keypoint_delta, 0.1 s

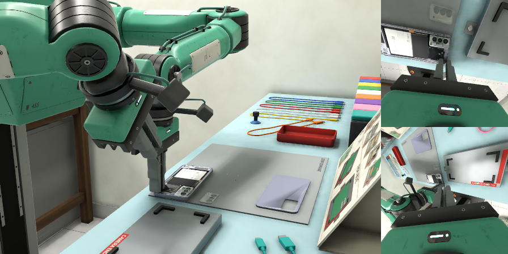R -56 182 569, 26 76 59, -31 65 -70, 8. L -63 313 744, 0 100 0, -36 0 -93, 8. Base. Camera 337, 0 26 97, 100 0 0

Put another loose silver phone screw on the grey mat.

R500500500497505494502494506 L500503501497500496501500504 B500500500
